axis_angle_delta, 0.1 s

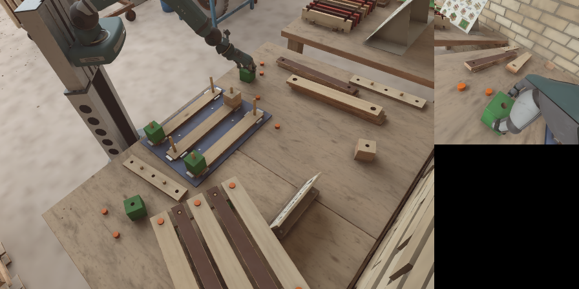R 741 -69 905, 16 26 -95, 86 -51 0, 33, tips 15 14 124, 15 79 125, 6 44 66. Base. Camera 711 -1186 1738, -10 63 -77, 99 1 -12

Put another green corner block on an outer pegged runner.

position: 0.2 -0.3 1.7; gripper: 1.8; thumb: 0.1 2.2 -0.4; index: 0.2 -2.2 -0.4; middle: 0.0 0.0 -0.1
